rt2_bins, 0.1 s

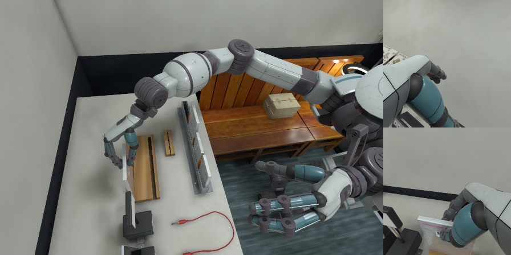R 992 54 211, -8 55 -83, 99 14 0, 8, tips 22 42 153, 30 69 155, 6 71 154. L 649 241 460, 89 -29 -37, -43 -81 -41, 119, tips 21 14 152, 30 -130 154, 6 -130 154. Base. Camera 831 381 848, -10 -59 -80, -100 6 8

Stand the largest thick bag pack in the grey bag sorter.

0 125 119 140 128 128 128 255 128 128 128 128 128 128 128 128 128 128 128 128 128 128 128 0 128 128 128 128 128 128 128 128 128 128 128 128
